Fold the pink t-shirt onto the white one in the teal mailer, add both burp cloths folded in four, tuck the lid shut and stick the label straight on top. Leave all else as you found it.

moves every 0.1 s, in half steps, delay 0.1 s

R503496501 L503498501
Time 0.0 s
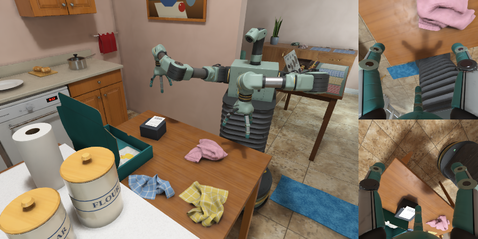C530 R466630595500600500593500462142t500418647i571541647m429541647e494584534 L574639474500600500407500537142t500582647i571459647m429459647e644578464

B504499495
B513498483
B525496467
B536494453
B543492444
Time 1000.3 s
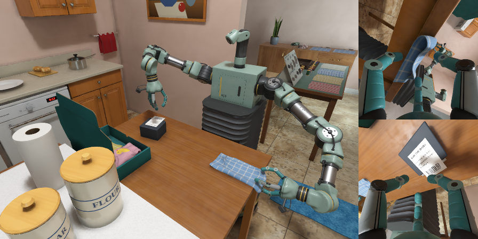C530 R466631521514598489514509599045t500469646i526515647m474516646e456574598 L588675420421512561442450435073t500544646i538478646m461478647e660632439

L506482499t500495500i496502500m504503500
L504480500t500495500i496502500m504503500
L501476502t500495500i496502500m505502500
L501476502t500495500i496502500m505502500
L501474502t500495500i496502500m505502500
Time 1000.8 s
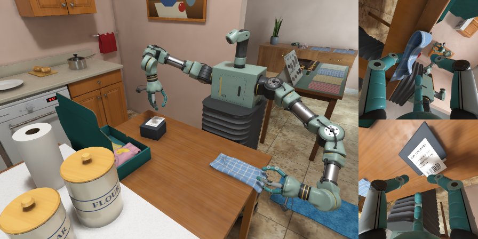C530 R466631521514598489514509599045t500469646i526515647m474516646e456574598 L589672420421512561442450435059t500537647i533481646m467481647e661630439

L501474502t500495500i496502500m505503500
L499476503t500495500i496502500m505503500
L499478503t500495500i496502500m505503500
L497480504t500495500i496502500m505503500
L496484504t500495500i496502500m505503500
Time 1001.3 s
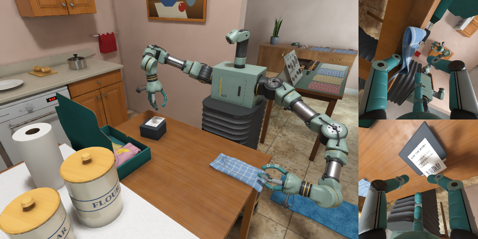C530 R466631521514598489514509599045t500469646i526515647m474516646e456574598 L589668420421512561442450435044t500529646i528484646m474485647e663628440

L495488507t500495500i496502500m505503500
L495492507t500495500i496503500m505503500
L495494507t500495500i496503500m505503500
L495494507t500495500i496503500m505503500
L495496507t500495500i496502500m505503500
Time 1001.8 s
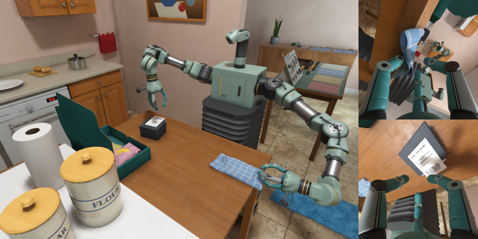C530 R466631521514598489514509599045t500469646i526515647m474516646e456574598 L588666421421512561442450435029t500521646i522487647m481489647e664627440

L496498506t500495500i496502500m505503500
L498500505t500495500i496502500m505503500
L497500504t500495500i496502500m505503500
L499500503t500495500i496502500m505503499
L499500503t500495500i496503500m505503499
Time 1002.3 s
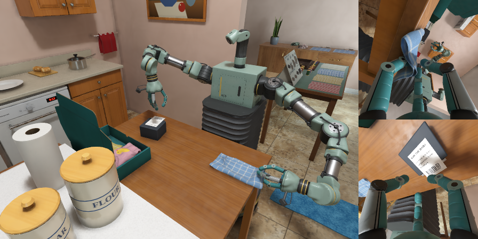C530 R466631521514598489514509599045t500469646i526515647m474516646e456574598 L587666421421512561442450435014t500513647i516490647m488493647e665627440

L501500502t500495500i496503500m505503500
L499500503t500495500i496503500
Lt500495500i495502500m504503500
Lt500495500i495502500m505503500
L501498502t500494499i495503499m506504499
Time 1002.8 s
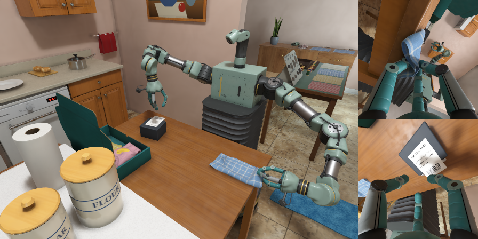C530 R466631521514598489514509599045t500469646i526515647m474516646e456574598 L587667421421512561442450435003t500507647i512493647m493496648e664627440

Lt500493499i494504499m506504499
Lt500492496i491506495m510506494
Lt500480488i476515483m525514481
Lt500470478i464521469m536521466
Lt500467475i461523464m539523460
Lt500467475
hold
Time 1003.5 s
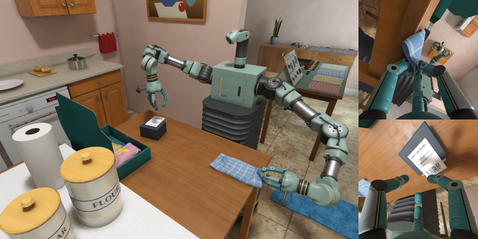C530 R466631521514598489514509599045t500469646i526515647m474516646e456574598 L587667421421512561442450435000t500505648i510493648m495497648e664627440

hold
hold
hold
L500496504
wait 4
L499496503499500498500
L499496503496500496500
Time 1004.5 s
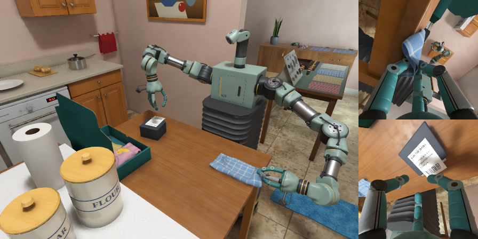C530 R466631521514598489514509599045t500469646i526515647m474516646e456574598 L587667422421512561442450435000t500505648i510493648m495497648e664627440

L499492503490500489500
L497490504484500481500
L496486506480500474500
L493484508478500469500
L491482509475498468500
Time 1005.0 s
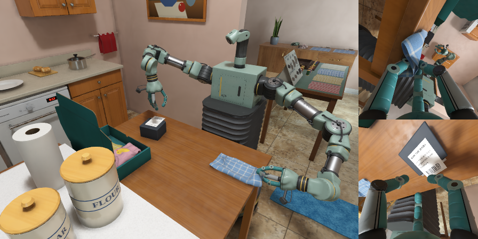C530 R466631521514598489514509599045t500469646i526515647m474516646e456574598 L586666422423523560438451439000t500505648i510493648m496497648e667623440

L489480510475500468500
L488480513475500468500
L485476514475500468500
L482474518475500468500e503456496
L479470520475500468500
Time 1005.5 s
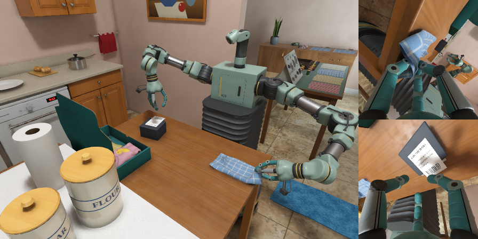C530 R466631521514598489514509599045t500469646i526515647m474516646e456574598 L584664424431550553427457447000t500505648i510492648m496496648e671615441

L475468521475500468500
L471466523475500468500
L470466524475500468500
L469468527475500468500
L467472528475500468500
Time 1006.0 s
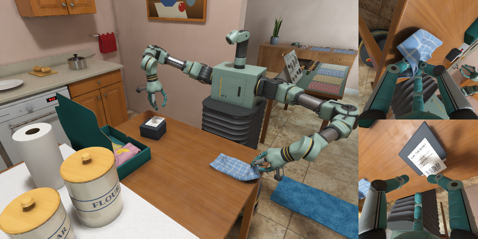C530 R466631521514598489514509599045t500469646i526515647m474516646e456574598 L579659427445572542418465454000t500504648i510492648m496496648e670606440

L469478527475500468500
L468482525475500468500
L470488524475500468500
L471490523475500468500
L473492522475500468500
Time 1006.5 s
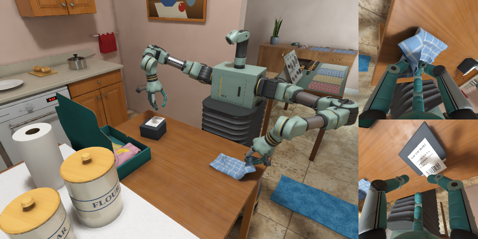C530 R466631521514598489514509599045t500469646i526515647m474516646e456574598 L573655432464589528412477459000t500504647i510492648m496496648e662599437

L474492524475500468500
L474494524475500468500
L471494523475500468500
L471494523474500466500
L470494524474500466500
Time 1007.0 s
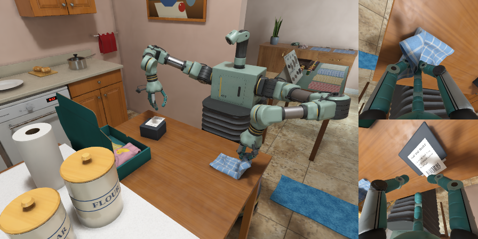C530 R466632521514598489514509599045t500469646i526515647m474516646e456574598 L568655436485598511408491462000t500504647i510492648m496496648e647590433

L469496527475500468500
L467500528475500468500
L464504531475500468500
L462510532475500468500
L462516532475500468500
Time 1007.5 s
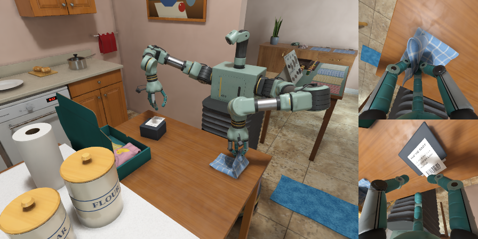C530 R466632521514598489514509599045t500469646i526515647m474516646e456574598 L562655441509599493408506462000t500504647i510492648m496496648e625581433

L465518529475500468500
L471516526475500468500
L475514521475500468500
L479514520475500468500
L479514517476500470500
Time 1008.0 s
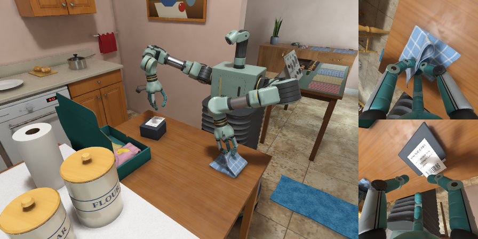C530 R466632521514598489514509599045t500469646i526515647m474516646e456574598 L555658446531592476411520459000t500504647i510492648m496496648e599577439

L479516517476500470500
L479518517475500468500
L480524519475500468500
L480528519475500468500
L484526517479502472500
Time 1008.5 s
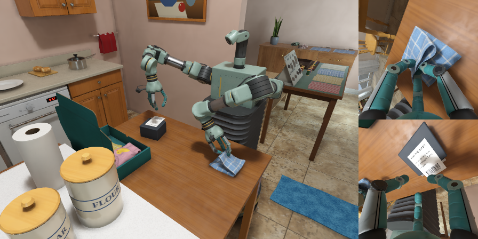C530 R466632521514598489514509599045t500469646i526515647m474516646e456574598 L551662449551577461417532455000t500504647i510492648m496496648e577578450

L487522513483502479500
hold
hold
L501500502499500498500
hold
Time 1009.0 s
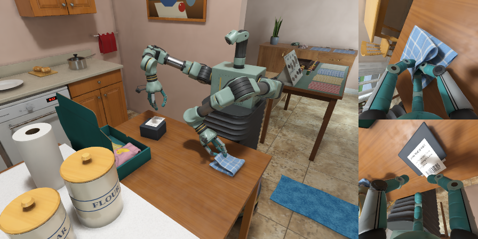C530 R466632521514598489514509599045t500469646i526515647m474516646e456574598 L549666451560565453421538451000t500504647i510492648m496496648e564582459

L503498501
hold
hold
hold
L505498497
hold
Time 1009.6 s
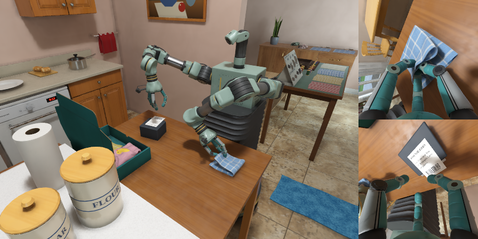C530 R466632521514598489514509599045t500469646i526515647m474516646e456574598 L549666451561564453422538451000t500504647i510492648m496496648e564582459

hold
hold
hold
L498500505497500499500
L494502510496500497500
L491502513496500496500
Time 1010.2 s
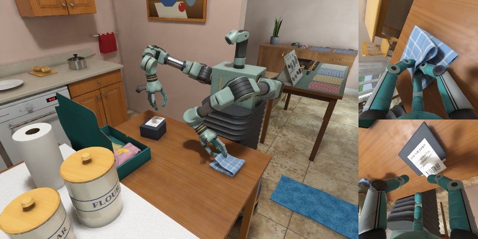C530 R466632521514598489514509599045t500469646i526515647m474516646e456574598 L549666451561564453422538451000t500504647i510492648m496496648e564582459

L491502513
L495500512498500496500
hold
hold
hold
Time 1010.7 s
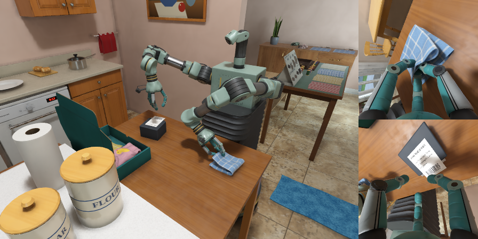C530 R466632521514598489514509599045t500469646i526515647m474516646e456574598 L547667453562562452423540451000t500504647i510492648m496496648e560584462

Lt500469477i462524465m537523462
Lt500482486i474518477m525516476
Lt500509497i499503494m497500494
Lt500527500i518492499m476488499
Lt500525500i522488499m472484499
Lt500525501i521488502m474485502
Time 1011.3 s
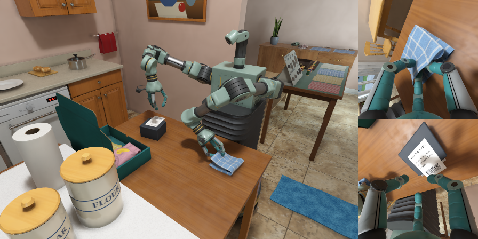C530 R466632521514598489514509599045t500469646i526515647m474516646e456574598 L547667453562562452423540451021t500520646i517490646m486492645e560584462

Lt500511500i510494500m488493500
Lt500504500i503499500m497498500
hold
Lt500497500i497502500m503502500
Lt500494498i492504498m507504498
Lt500491498i489506497m511506497
Lt500494498i493504498m507504498
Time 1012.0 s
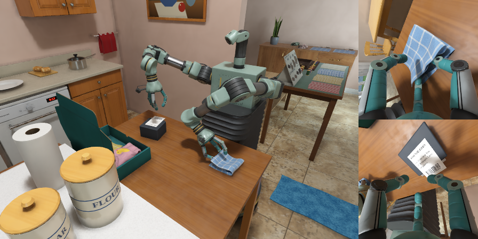C530 R466632521514598489514509599045t500469646i526515647m474516646e456574598 L547667453562562452423540451050t500533646i529484646m471483646e560584462

Lt500498500i498501500m502501500
Lt500500501m499500501
Li501499502m498499502
Lt500501501i501499501
hold
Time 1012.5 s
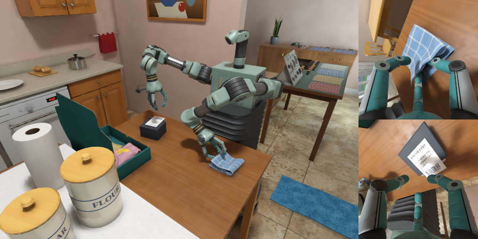C530 R466632521514598489514509599045t500469646i526515647m474516646e456574598 L547667453562562452423540451039t500528645i523487645m476486645e560584462

hold
L495498507
L485496514i501500500m499499500e487512509
L470494524e478518518
L460492531i501500501e472520525
L454492537e466520535
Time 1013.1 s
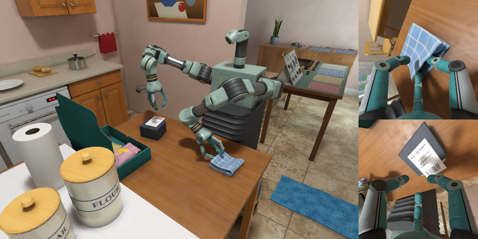C530 R466631521514598489514509599045t500469646i526515647m474516646e456573598 L544666455562562452423540451041t500529646i524486646m475485646e559585463

L454490539501500502500t500505501i505497501m496498501e469522531
L466484530506500508500t500507501i506496501m495497501
L480476519511500517500i505497500
L495466507516500523500i503498500
L503456501521500528500
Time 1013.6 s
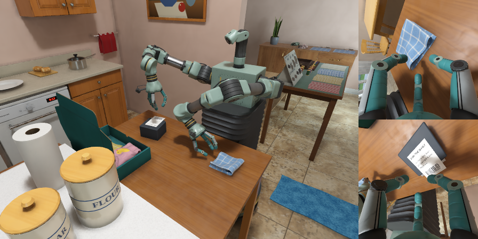C530 R466632521514598489514509599045t500469646i526515647m474516646e456573598 L536664462559566454421537452053t500535647i530483647m470483647e556587467

L507446496523500529500
L509442496521500529500
L510444493519500524500
L509456496514500520500
L507470496
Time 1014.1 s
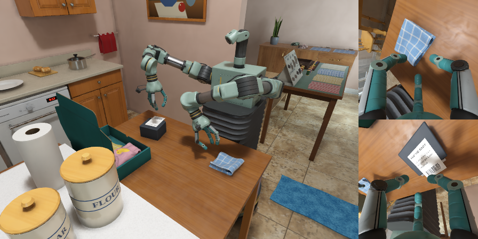C530 R466632521514598489514509599045t500469646i526515647m474516646e456573598 L536654461545582465414528457055t500536647i531482647m470482647e568579456

hold
hold
hold
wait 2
L513498494502500504500t500502500i502499500m498499500
L522498487506500508500
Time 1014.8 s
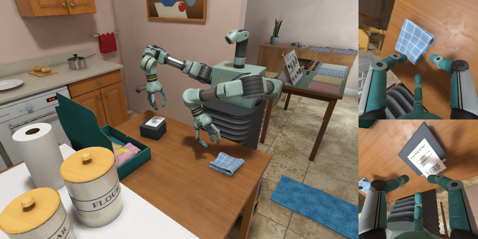C530 R466632521514598489514509599045t500469646i526515647m474516646e456574598 L536652461542585467413526458055t500536647i531482647m470482647e572577454

L535498476511500513500t500502500m498499500
L546500468513500516500
L552502461514500520500
L555504459515498521500
L556506461518500522500
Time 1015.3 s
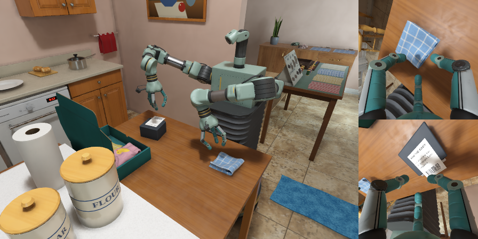C530 R466632521514598489514509599045t500469646i526515647m474516646e456573598 L543652456535590473411522459059t500538647i533481647m468481647e584577445

L556506461518500522500
L555510461518500522500e611538453
L555514461516500523500
L552524465514500520500
L546532468513500518500
